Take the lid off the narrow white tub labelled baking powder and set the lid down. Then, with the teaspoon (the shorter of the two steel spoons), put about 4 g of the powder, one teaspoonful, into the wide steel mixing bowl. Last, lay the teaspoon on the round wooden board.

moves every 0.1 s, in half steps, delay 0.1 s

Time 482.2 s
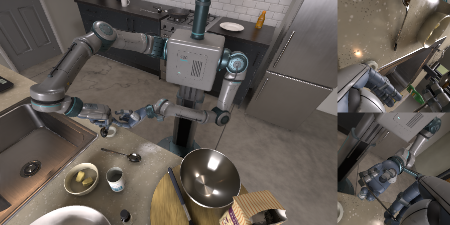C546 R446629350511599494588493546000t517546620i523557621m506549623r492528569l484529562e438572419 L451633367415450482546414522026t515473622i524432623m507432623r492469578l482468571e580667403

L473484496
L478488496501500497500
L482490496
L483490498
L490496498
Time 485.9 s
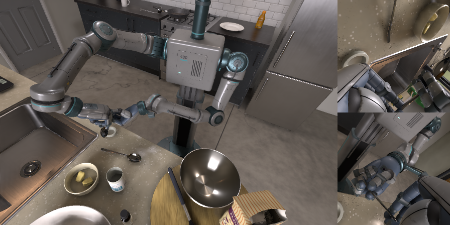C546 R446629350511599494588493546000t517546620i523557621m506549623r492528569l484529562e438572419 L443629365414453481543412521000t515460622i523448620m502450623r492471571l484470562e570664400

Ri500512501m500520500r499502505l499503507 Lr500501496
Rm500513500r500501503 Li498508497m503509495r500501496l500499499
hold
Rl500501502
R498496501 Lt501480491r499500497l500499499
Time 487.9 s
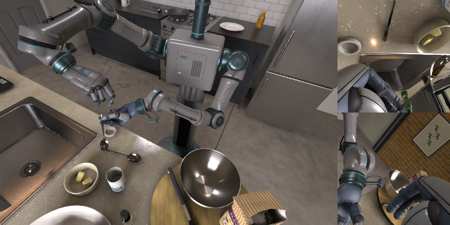C546 R453593347511599492596488475029t515526622i523569622m506569623r492531578l482532570e438556436 L446618348416466457543411486000t515460622i523447621m505451623r492472564l483469557e566656389

R515450494503536496500 L509468452534494500500e506448441
R514452493504536498500 L509468452534494500500e507446444
R512452494504534498500 L509468452534496500500e507444449
R513458495503530496500 L509468452534496500500e507442453
R510468497502524499500 L509466452534494500500e508440458
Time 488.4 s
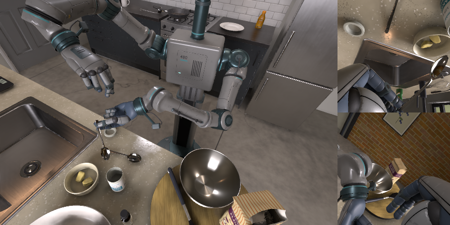C546 R457579345511599492582486444029t515526622i523569622m506569623r492531578l482532570e442549443 L448610334419483444545420460000t515460622i523447621m505450623r492472564l483469557e567642373

R504484498500512500500 L509468452534494500500e508440462
R500496500 L510472454533496503500e509446470
L516488452533496508500e515468481
L520506456531498511500e520490490
L523516466523498515500e527506495
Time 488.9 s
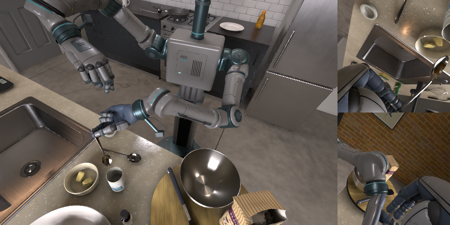C546 R458576345511599491577486438029t515526622i523569622m506569623r492531578l482532570e443546445 L452604321422499437550439439000t515460622i523447621m505450623r492472564l483469557e570627364

L521518476516500514500e526510498
L511514487508500507500e515506499
R500500500 Lt498480491
hold
L500500500
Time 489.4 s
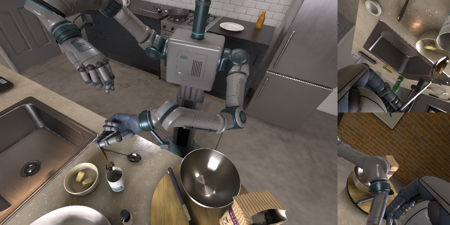C546 R458576345511599491577486438029t515526622i523569622m506569623r492531578l482532570e443546445 L455607317423500437555450433000t514460622i523447621m505450623r492472564l483469557e574629363

L500502500
L499518503496494502500e510508502
L498536505492490502500e521512502
L498550505495492503500e527510500
L501558502499496503500e522516504
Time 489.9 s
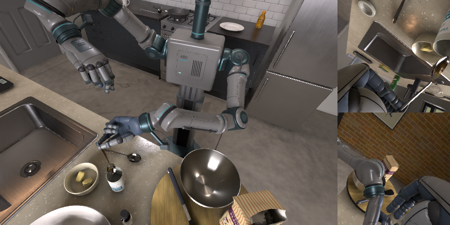C546 R458576345511599491577486438029t515526622i523569622m506569623r492531578l482532570e443546445 L455612317426497433558448437000t514460622i523447620m505450623r492472564l483469557e577630363

L501556502
L499552503
L499542503499500498500
L499534503496500497500
L496530502495500494500
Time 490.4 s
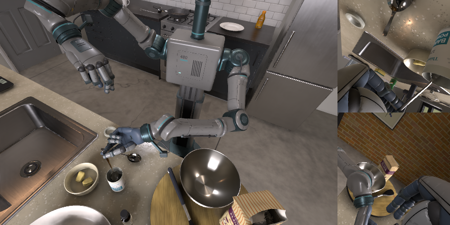C546 R458576345511599491577486438029t515526622i523569622m506569623r492531578l482532570e443546445 L455626318426497432559448438000t514460622i523447621m505450623r492472564l483469557e580635365

L498526501492500493500
L498522501492500493500
L501522502491500491500
L502520499488500490500
L501516497488500490500
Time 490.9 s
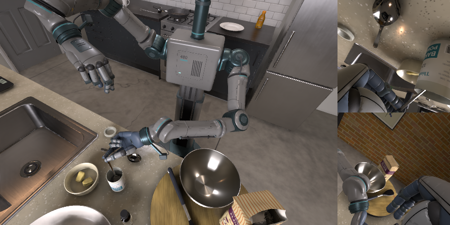C546 R458576345511599491577486438029t515526622i523569622m506569623r492531578l482532570e443546445 L455633318426496433555439443000t514460622i523448620m505450623r492472564l483469557e581636366

L502512499487500489500
L500504500484500486500
L493496508477500482500
L486492516477500481500
L483492520475500477500
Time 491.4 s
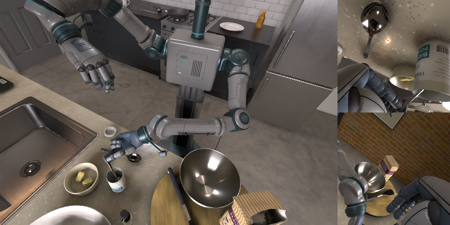C546 R458576345511599491577486438029t515526622i523569622m506569623r492531578l482532570e443546445 L454634319425495434546423455000t514460622i523447621m505450623r492472564l483469557e580633364

L483498520473500478500
L485502519473500478500
L487504518475500477500
L488502515473500478500
L488504515473500478500
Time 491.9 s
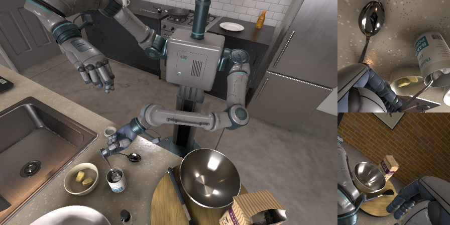C546 R458576345511599491577486438029t515526622i523569622m506569623r492531578l482532570e443546445 L450634324424494435528407477000t514460622i523447620m505450623r492472564l483469557e575626362

L489508514473500478500
L489508513473500478500
L490502512475500477500
L490494512475500477500
L491486509477500481500
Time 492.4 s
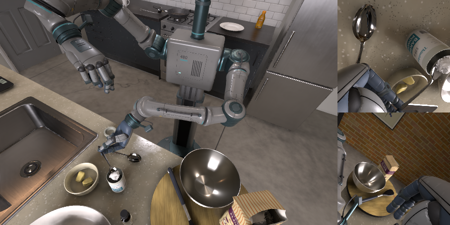C546 R458576345511599491577486438029t515526622i523569622m506569623r492531578l482532570e443546445 L447635328423493437507400502000t514460622i523447620m505450623r492472564l483469557e569618361

L493480508484500486500t498481491m500511494
L496486505492500493500
hold
Lm498509495
L500500500500498500500
